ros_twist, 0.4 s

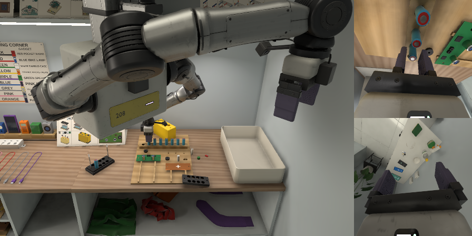R 579 31 723, 0 0 -100, 0 100 0, 94. L -322 391 74, 0 0 -100, 72 -70 0, 29. Base. Camera 735 -486 944, -60 64 -47, 72 69 2

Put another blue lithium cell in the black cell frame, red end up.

right_twist: {linear: {x: 0.000, y: 0.000, z: 0.000}, angular: {x: 0.00, y: 0.00, z: 0.00}}
right_gripper: {position: 0.094}
left_twist: {linear: {x: -0.001, y: 0.000, z: -0.004}, angular: {x: 0.00, y: 0.00, z: 0.00}}
left_gripper: {position: 0.000}
cmd_vel: {linear: {x: 0.000, y: 0.000}, angular: {z: 0.000}}
